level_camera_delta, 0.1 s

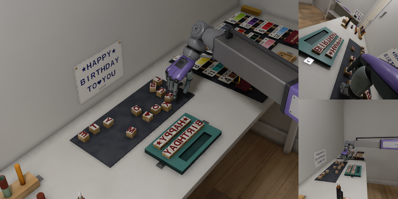R 93 882 1099, 0 100 0, -78 0 -63, 18, tips 16 21 122, 15 73 123, 7 36 86, -9 31 78, -18 32 70. Base. Camera 1743, -1 64 77, 100 2 0

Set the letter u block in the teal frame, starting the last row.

R494503513500484500499t500500500i500500500m500500501r500500499l500500500
